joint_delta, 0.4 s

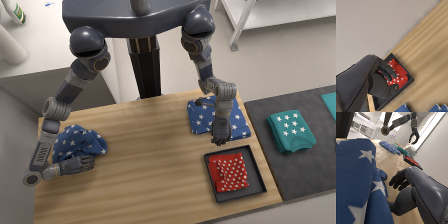R joints 60 57 -66 26 99 -114 -123, 386 -395 829, -15 42 -90, -2 90 43, 40, tips 15 20 124, 21 74 125, 4 74 125, -13 75 122, -28 77 110. L joints 46 25 -39 123 26 -100 -2, 446 221 990, 5 -1 -100, -98 21 -5, 13, tips 15 -33 125, 21 -61 125, 4 -61 125, -13 -62 122, -28 -63 109. Torso joints 609. Base. Camera 645 -47 1852, -39 10 -92, 22 97 1

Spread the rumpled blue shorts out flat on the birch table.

R538470497573491509535501t500500500i500500500m500500500r500500500l500500500 L500500500500500500500501t500500499m500500500r500500500l500500500 B500500500
